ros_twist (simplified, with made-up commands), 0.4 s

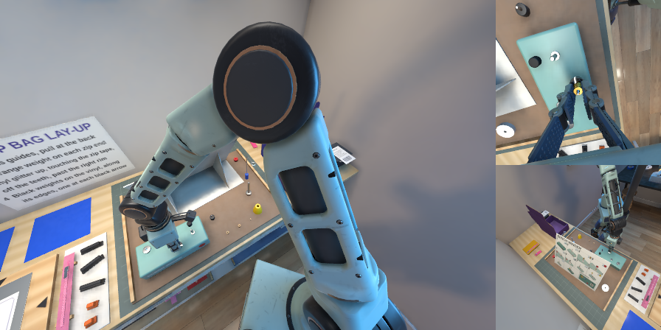R 81 445 925, -6 6 -100, -67 -74 0, 15. Base. Camera -5 158 1526, 63 19 -75, 29 -96 0

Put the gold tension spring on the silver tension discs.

twist: {linear: {x: 0.000, y: 0.000, z: -0.007}, angular: {x: 0.00, y: 0.00, z: 0.00}}
gripper: {position: 0.028}
cmd_vel: {linear: {x: 0.000, y: 0.000}, angular: {z: 0.000}}
